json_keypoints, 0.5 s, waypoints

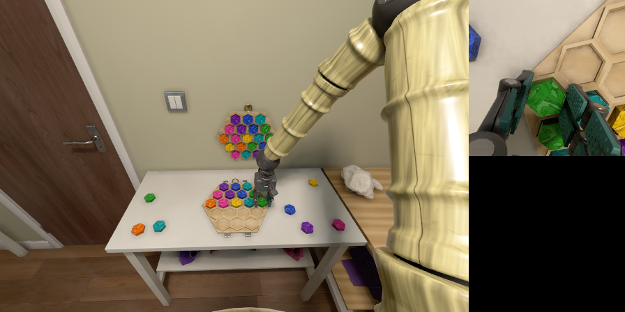R 614 -257 35, 1 -1 -100, 20 98 -1, 45. Base. Head -13 36. Camera 135 -20 660, 79 -18 -59, -22 -97 0
{"arm": {"points": [612.7, -256.5, 154.6, 607.4, -289.0, 34.8, 620.0, -225.7, 34.4]}, "base": [0.0, 0.0, 0.000], "head": [-0.227, 0.634]}

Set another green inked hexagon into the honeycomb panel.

{"arm": {"points": [612.8, -257.6, 164.5, 607.4, -290.9, 44.7, 620.3, -226.1, 44.3]}}
